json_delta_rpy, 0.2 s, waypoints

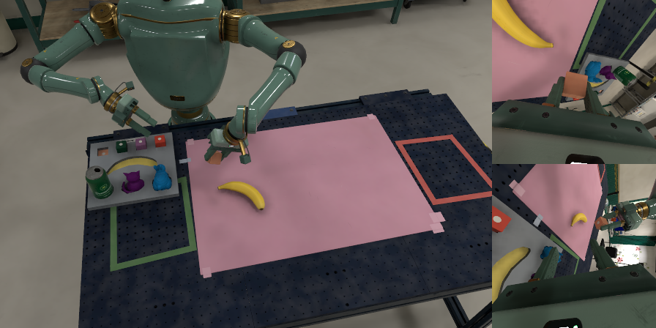R 463 -12 178, 26 83 -50, 12 49 87, 60. L 559 214 166, -4 -50 -86, 36 -81 46, 35. Base. Camera 1405 399 1170, -63 -6 -77, -9 100 -1

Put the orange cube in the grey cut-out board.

{"right": {"position": {"x": 9.1, "y": 4.3, "z": 9.7}, "rotation": {"roll": 1.8, "pitch": -8.8, "yaw": 3.9}}, "left": {"position": {"x": -12.7, "y": -38.7, "z": 5.1}, "rotation": {"roll": -5.1, "pitch": 6.5, "yaw": -0.3}, "grip": 0.22}, "base": {"forward": -0.3, "left": 0.0, "turn_left": 0.0}}
